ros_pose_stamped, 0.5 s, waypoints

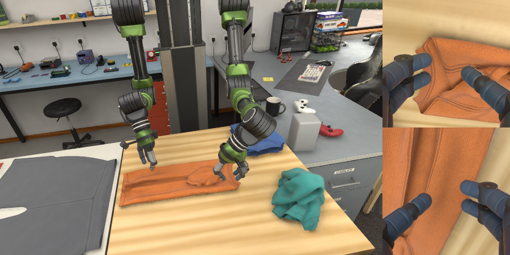R 490 -219 79, -2 -5 -100, -91 -41 3, 30, tips 0 -24 146, 12 23 147, -12 23 147. L 602 59 59, -12 0 -99, 3 -100 0, 31, tips 0 25 145, 12 -24 147, -12 -24 147. Base. Camera 1134 -121 632, -83 9 -55, 15 99 -7
right_pose: {position: {x: 0.4902, y: -0.2195, z: 0.0787}, orientation: {x: 0.839, y: -0.544, z: 0.005, w: 0.024}}
right_gripper: {position: 0.0305}
right_thumb: {thumb_x: 0.0000, thumb_y: -0.0244, thumb_z: 0.1456}
right_index: {index_x: 0.0115, index_y: 0.0230, index_z: 0.1469}
right_middle: {middle_x: -0.0115, middle_y: 0.0234, middle_z: 0.1471}
left_pose: {position: {x: 0.6024, y: 0.0591, z: 0.0595}, orientation: {x: 0.998, y: 0.016, z: -0.061, w: 0.001}}
left_gripper: {position: 0.0312}
left_thumb: {thumb_x: 0.0000, thumb_y: 0.0247, thumb_z: 0.1455}
left_index: {index_x: 0.0115, index_y: -0.0235, index_z: 0.1466}
left_middle: {middle_x: -0.0115, middle_y: -0.0236, middle_z: 0.1467}
base: {forward: 0.0000, left: 0.0000, turn_left: 0.000}

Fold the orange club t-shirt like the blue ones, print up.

right_pose: {position: {x: 0.4805, y: -0.0208, z: 0.0751}, orientation: {x: 0.961, y: -0.272, z: 0.046, w: 0.017}}
right_thumb: {thumb_x: 0.0000, thumb_y: -0.0247, thumb_z: 0.1455}
right_index: {index_x: 0.0115, index_y: 0.0231, index_z: 0.1469}
right_middle: {middle_x: -0.0115, middle_y: 0.0235, middle_z: 0.1470}
left_pose: {position: {x: 0.6025, y: 0.0599, z: 0.0509}, orientation: {x: 0.998, y: 0.016, z: -0.061, w: 0.001}}
left_gripper: {position: 0.0313}
left_thumb: {thumb_x: 0.0000, thumb_y: 0.0245, thumb_z: 0.1454}
left_index: {index_x: 0.0115, index_y: -0.0236, index_z: 0.1465}
left_middle: {middle_x: -0.0115, middle_y: -0.0238, middle_z: 0.1467}
base: {forward: 0.0000, left: -0.0001, turn_left: 0.000}
